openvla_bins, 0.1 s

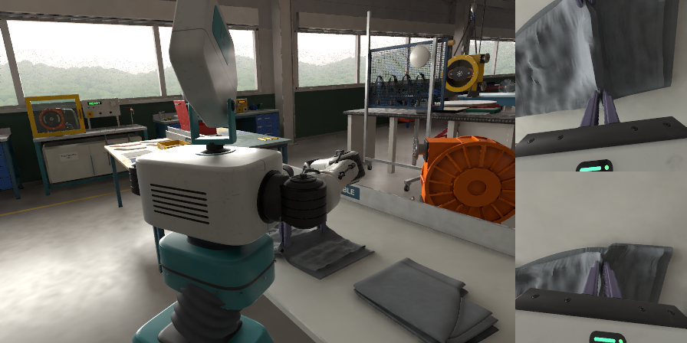R 256 226 1306, 18 93 32, 57 17 -81, 11. L 103 262 1204, 5 97 25, 57 18 -80, 10. Base. Camera 1417, -5 -97 -25

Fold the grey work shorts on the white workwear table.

128 133 130 128 128 128 11 129 134 129 128 128 128 11 128 128 128
